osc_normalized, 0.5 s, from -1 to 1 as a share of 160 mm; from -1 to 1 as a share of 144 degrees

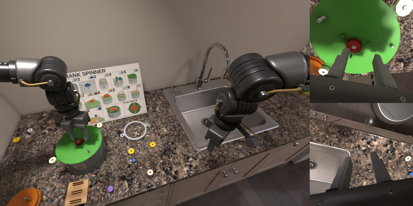R 429 -157 212, 0 -1 -100, -79 61 0, 35. L 431 364 154, -15 -1 -99, 5 -100 0, 44. Base. Camera 131 13 674, 72 9 -69, 13 -99 0

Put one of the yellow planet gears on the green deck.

[0.000, 0.000, 0.000, 0.000, 0.000, 0.000, 0.36, 0.160, -0.780, -0.164, -0.008, -0.041, -0.222, 0.19, 0.000, 0.000, 0.000]
